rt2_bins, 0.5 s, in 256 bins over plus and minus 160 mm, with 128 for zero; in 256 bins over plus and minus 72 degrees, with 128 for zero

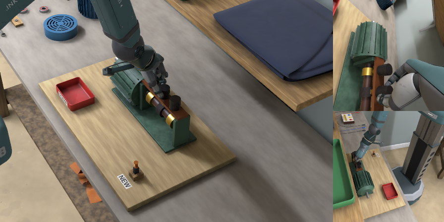R 652 7 1015, 15 -37 -92, 86 51 -7, 11, tips 18 29 124, 15 65 125, 6 45 63. Camera -200 -739 1979, 56 48 -68, 67 -74 3

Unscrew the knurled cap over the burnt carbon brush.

0 129 126 128 141 141 106 205 132 106 134 125 151 135 128 128 129
